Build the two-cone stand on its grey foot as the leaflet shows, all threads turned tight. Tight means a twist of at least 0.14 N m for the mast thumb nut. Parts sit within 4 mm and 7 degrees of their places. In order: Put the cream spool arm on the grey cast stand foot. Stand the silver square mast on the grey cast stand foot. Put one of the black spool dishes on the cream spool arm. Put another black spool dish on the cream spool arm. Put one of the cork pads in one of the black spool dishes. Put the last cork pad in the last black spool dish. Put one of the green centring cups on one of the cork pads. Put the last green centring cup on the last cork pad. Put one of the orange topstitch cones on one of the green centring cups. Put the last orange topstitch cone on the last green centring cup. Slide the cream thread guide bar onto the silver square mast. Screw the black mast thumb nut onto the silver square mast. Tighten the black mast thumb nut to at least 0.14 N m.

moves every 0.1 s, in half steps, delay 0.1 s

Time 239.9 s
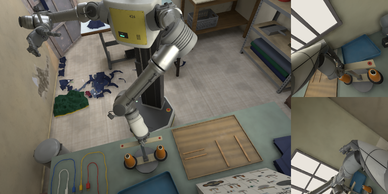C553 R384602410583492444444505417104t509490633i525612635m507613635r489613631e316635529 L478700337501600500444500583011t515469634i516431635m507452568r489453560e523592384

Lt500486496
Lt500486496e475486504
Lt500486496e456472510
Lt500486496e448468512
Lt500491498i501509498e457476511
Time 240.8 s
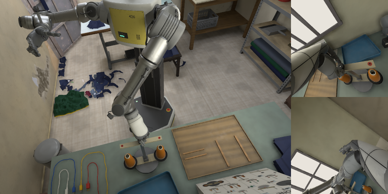C553 R384602410583492444444505417104t509490633i525612635m507613635r489613631e316635529 L478700337500600500443500582013t515470634i516430636m507452568r489453560e513585387

L503498502500482500500t500501500i500499500
L502500501500464500500t499503500i500496500
L502500501500430500500t499505500i500494500m500501505r500502504
L503500502500400500500m500501506r500501506
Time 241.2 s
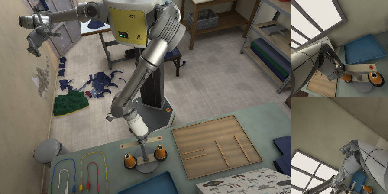C553 R384602410583492444444505417104t509490633i525612635m507613635r489613631e316635529 L478700337500600500431500572016t515472634i516427635m507452568r489453560e512587386

L502500501500388500500m500500506r500501506
L504500500500384500500m500500507r500501506
L505500503500384500500r500502505
L505500503500384500500m500500502
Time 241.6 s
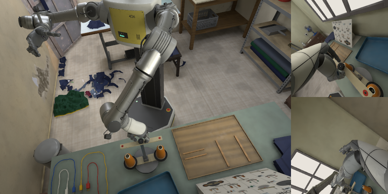C553 R384602410583492444444506417104t509490633i525612635m507613635r489613631e316635529 L478700337500600500400500505022t514476634i516423635m507452575r489455568e506599383

L505500503500384500500m499500502
L505500503499384502500r500500501
L505500503499384502500
L505500503499384502500m500500501e528566495
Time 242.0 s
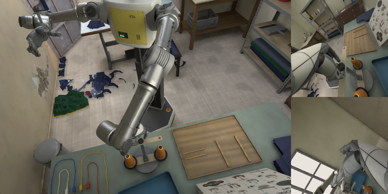C553 R384602410583492444444505417104t509490633i525612635m507613635r489613631e316635529 L478700337501600500429500430022t514476634i516422635m507453579r489457571e505616381

L507500504499384502500
L507500504499384502500
L507500504501384503500
L507498504501384503500e606482502
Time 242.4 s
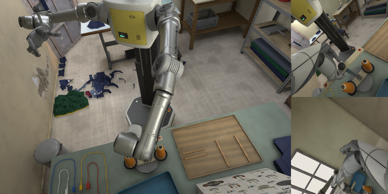C553 R384602410583492444444505417104t509490633i525612635m507613635r489613631e316635529 L478700337501600499504499400022t514476634i516422635m507453580r489457571e516623380

L507498504499384502500e618464511
L504496505498382503500e625460519
L503498504498382503500
L503496504498382503500
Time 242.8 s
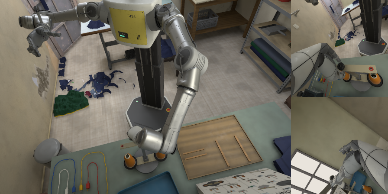C553 R384602410583492444444505417104t509490633i525612635m507613635r489613631e316635529 L479701337503600500569498427022t514476634i516422635m507453580r489457571e540616382

L501498503498382503500
L501496503496382503500
L498496503496384503500
L498496503496394503500
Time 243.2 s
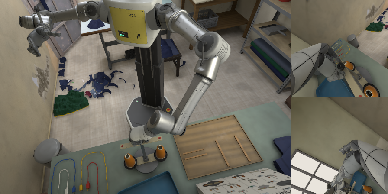C553 R384602410583492444444505417104t509490633i525612635m507613635r489613631e317635529 L479701337502600501600498503022t514476634i516422635m507453580r489457571e557606388

L500494504496420503500
L501496503497444501500
L500494500497456501500e458462502
L502496501497458501500e471476502
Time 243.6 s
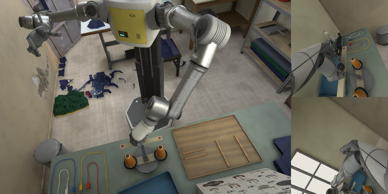C553 R384602410583492444444505417104t509490633i525612635m507613635r489613631e317635529 L478700337500600501574499567022t514476634i516422635m507453580r489457571e550591389

L507500504497458496500e476488498
L503498502497440498500e470494492
L503500502498412499500e464508487
L503500502499392497500e465530481
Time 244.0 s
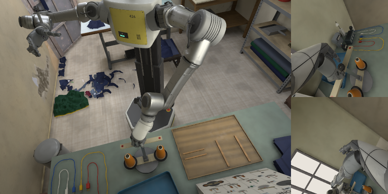C553 R384602410583492444444505417104t509490633i525612635m507613635r489613631e316635529 L478700337499600501547500588022t514476634i516422635m507453580r489457571e546587389

L502500505500384496500e464558473
L503502506500382496500e450568470
L504500505500384496500
L504500505500384496500
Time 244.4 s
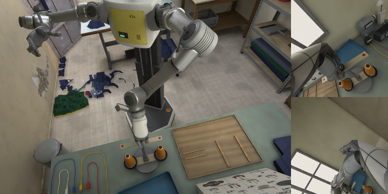C553 R384602410583492444444505417104t509490633i525612635m507613635r489613631e316635529 L478700337498600501469499595022t514476634i516422635m507453580r489457571e540596385

L502498505498384495500
L501498507500412496500
L502496505500458496500
hold
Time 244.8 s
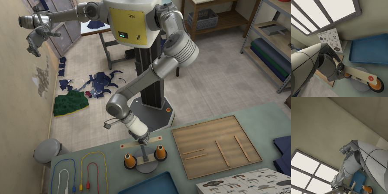C553 R384602410583492444444505417104t509490633i525612635m507613635r489613631e316635529 L478700337499600500412499548022t514476634i516422635m507453580r489457571e525602382

hold
L503498502500500500500
L502498501
Lt500499500i500501500
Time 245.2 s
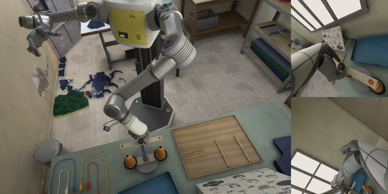C553 R384602410583492444444505417104t509490633i525612635m507613635r489613631e316635529 L478700337500600500410500544022t514476634i516422635m507453580r489457571e523603382

L504500500500504500500t501496500i500505500e491498500
L504498500500510500500t501492500i500508500e497496501
L503498502500518500500t501490501i500511500
L505498503500532500500t502491501i501511500
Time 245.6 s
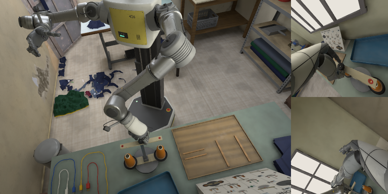C553 R384602410583492444444505417104t509490633i525612635m507613635r489613631e316635529 L478700337500600500412500547016t515472634i516426635m507453580r489457571e523602382

L504498500500566500500t500501500i500501500
L503500502499598502500t500496498i501506498m500500499r500500499e572486510
L505500503499614502500t501490496i502511496m500500496r500500497
L504498505501618503500t501486496i502513496e598494520
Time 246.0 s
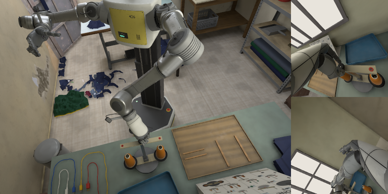C553 R384602410583492444444505417104t509490633i525612635m507613635r489613631e316635529 L478700337501600500439500580013t515470634i516430636m507453580r489457571e532599383

L504498505501618503500t501487496m500500497r500500497
L504498505501616503500t501485496i501514496m500500497r500500497e597516527
L504498505501616503500t501486496m500500497r500500497
L505498503501618503500t501486496m500500497r500500497
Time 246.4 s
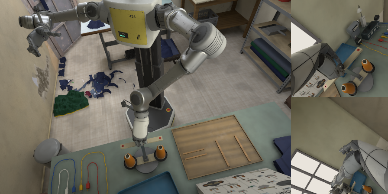C553 R384602410583492444444505417104t509490633i525612635m507613635r489613631e316635529 L478700337502600500518499598010t515469634i517431635m507453575r489457567e552599388

L503500502501618503500t501486496m500500497r500499497
L502498501501618503500t501486496m500500497r500499497
L501496498503616504500t501486496m500500497r500499497e415460480
L501494498501616503500t501486497i502514496m500500497e423504473
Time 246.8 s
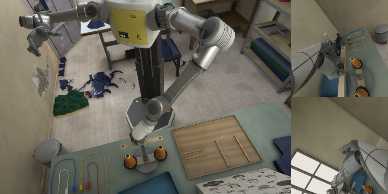C553 R385602410583493444444505417104t509490633i525612635m507613635r489613631e316635529 L478701338502600499585499552010t515469634i516431635m507453571r489456563e554594390

L505498503503618499500t501486497m500499497r500499498e446552470
L507498504503618499500t501486497e454584468
L508498502504616497500t501486496r500498499e445604467
L506498501504616497500t501486496e430616470
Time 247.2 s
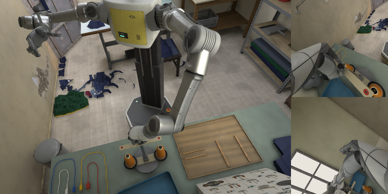C553 R384602410583492444444505417104t509490633i525612635m507613635r489613631e316635529 L478700337500600498596500471011t515469634i516431635m507452568r489455561e543600385

L503498502504616497500t501486496
L503500502504616497500t501486496
L498498503502616497500t501486496
L498498503501616498500t500486496e384554502
